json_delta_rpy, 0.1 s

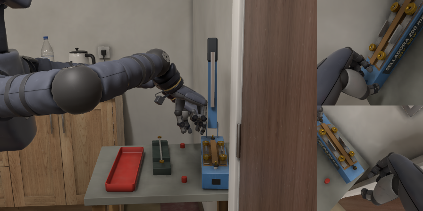R 597 -156 202, 0 1 -100, 98 19 0, 15, tips 15 26 124, 15 68 125, 7 43 74, -10 41 66, -21 39 60. L 675 118 101, 14 24 -96, -86 51 0, 16, tips 15 -25 125, 15 -69 125, 6 -44 74, -10 -40 66, -21 -40 60. Base. Camera 374 -1163 525, 13 96 -24, 99 -14 -2

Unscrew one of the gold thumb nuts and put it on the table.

{"right": {"grip": 0.15}, "left": {"position": {"x": 13.7, "y": -14.9, "z": 1.6}, "rotation": {"roll": -2.3, "pitch": 1.8, "yaw": -0.5}}}
